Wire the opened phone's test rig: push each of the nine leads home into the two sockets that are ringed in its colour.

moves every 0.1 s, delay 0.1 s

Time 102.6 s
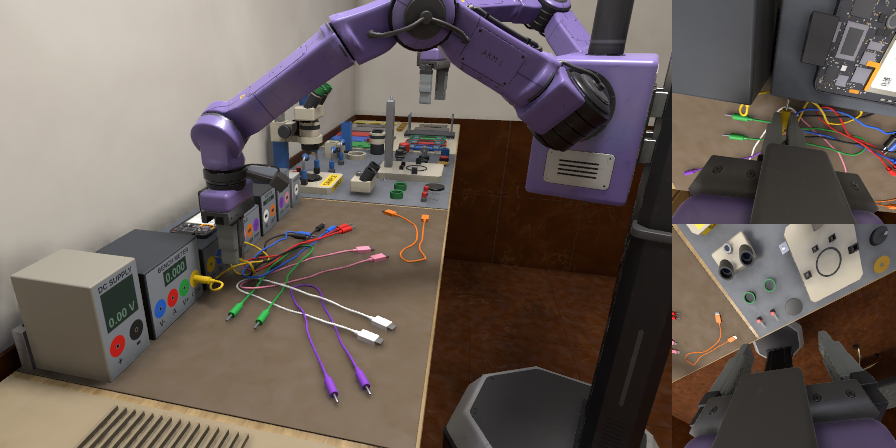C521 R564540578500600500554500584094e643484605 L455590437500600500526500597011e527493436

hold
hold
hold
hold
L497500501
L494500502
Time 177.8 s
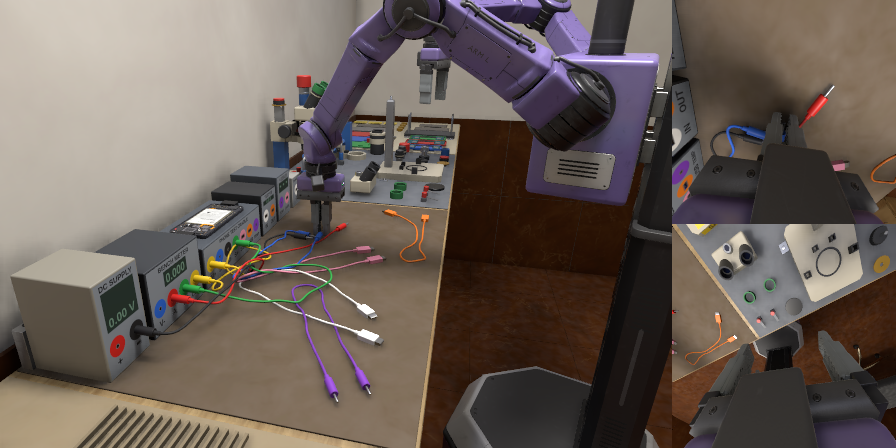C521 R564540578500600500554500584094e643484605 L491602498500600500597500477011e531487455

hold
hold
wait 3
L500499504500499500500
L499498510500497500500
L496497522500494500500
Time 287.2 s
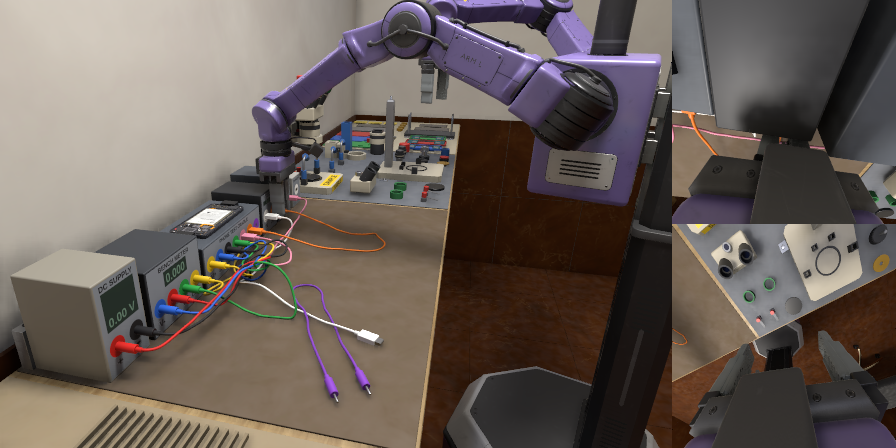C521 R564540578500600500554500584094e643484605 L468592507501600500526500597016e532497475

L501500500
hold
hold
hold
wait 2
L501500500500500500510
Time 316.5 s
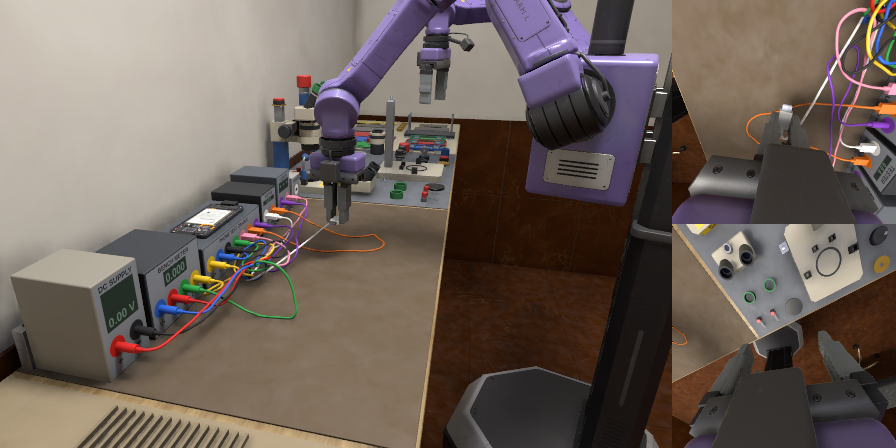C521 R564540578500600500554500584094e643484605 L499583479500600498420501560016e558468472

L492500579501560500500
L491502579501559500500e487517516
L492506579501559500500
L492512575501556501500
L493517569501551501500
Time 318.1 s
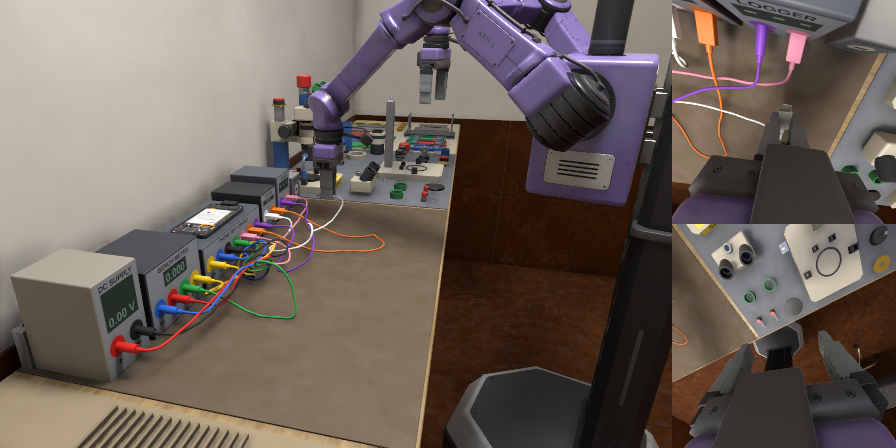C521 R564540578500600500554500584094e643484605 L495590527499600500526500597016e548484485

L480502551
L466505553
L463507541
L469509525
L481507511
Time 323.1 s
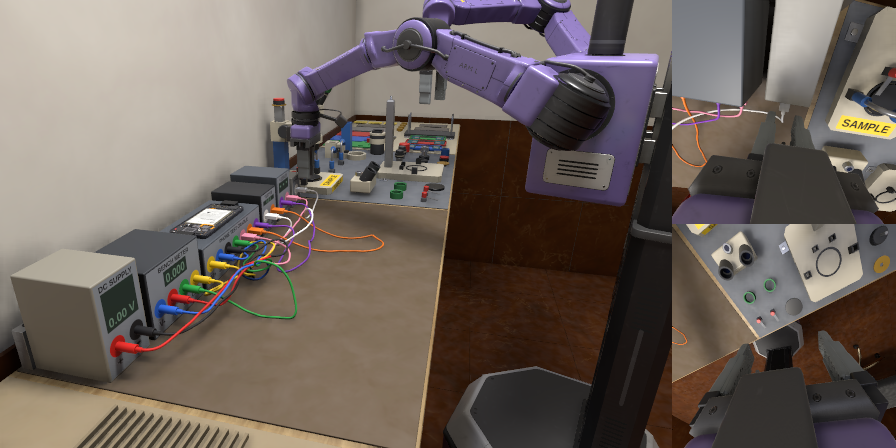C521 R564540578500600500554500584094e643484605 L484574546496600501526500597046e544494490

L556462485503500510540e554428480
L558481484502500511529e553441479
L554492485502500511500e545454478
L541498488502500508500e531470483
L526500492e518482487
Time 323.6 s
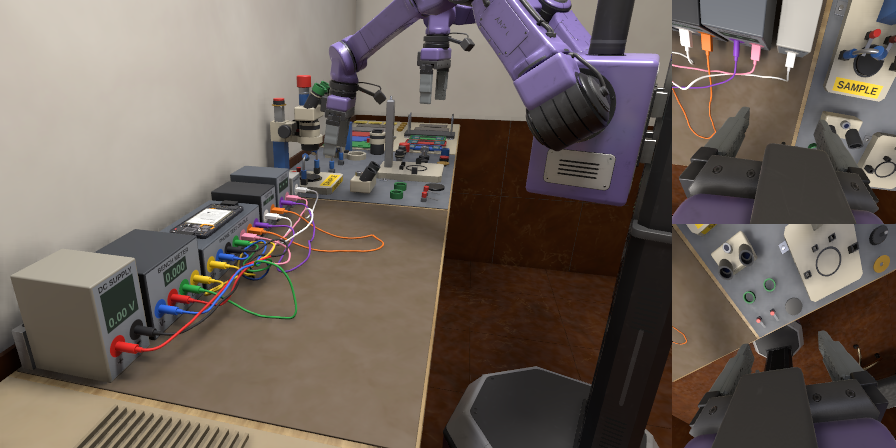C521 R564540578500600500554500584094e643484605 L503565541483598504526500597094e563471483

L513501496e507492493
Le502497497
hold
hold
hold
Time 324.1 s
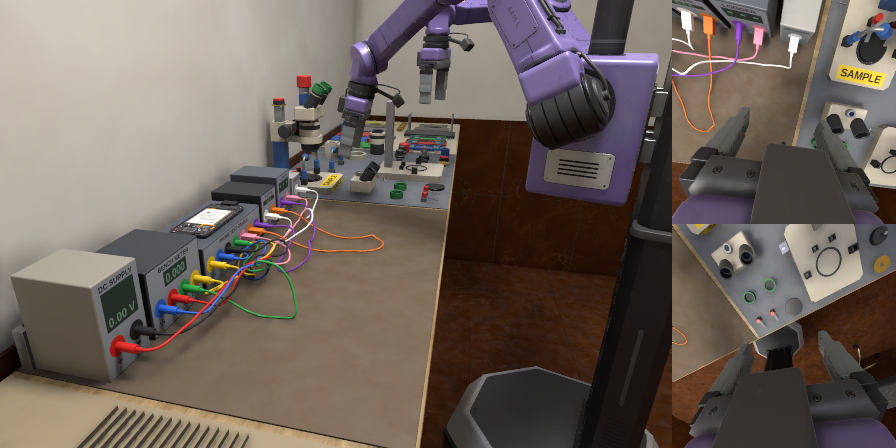C521 R564540578500600500554500584094e643484605 L507565539481598505526500597094e565469481

hold
hold
hold
hold
hold
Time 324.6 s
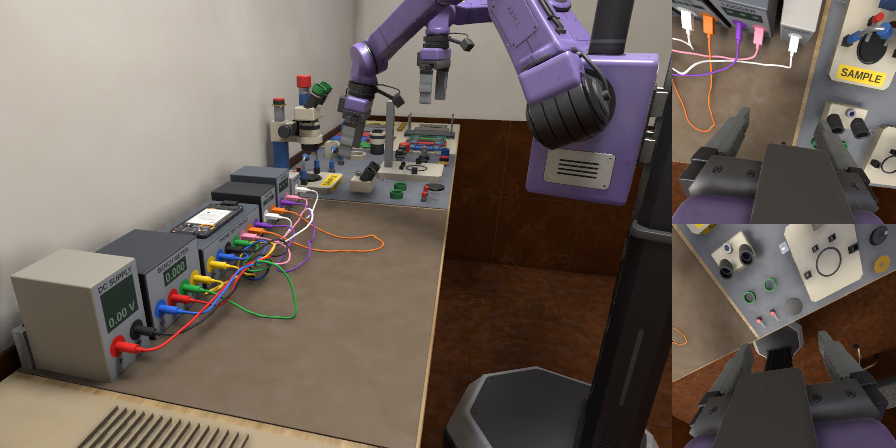C521 R564540578500600500554500584094e643484605 L507565539481598505526500597094e565469481

hold
hold
hold
hold
hold
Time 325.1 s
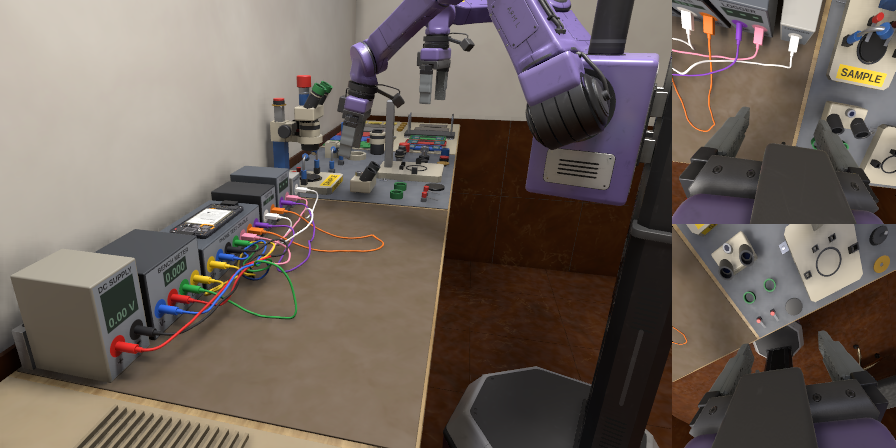C521 R564540578500600500554500584094e643484605 L507565539481598505526500597094e565469481

done
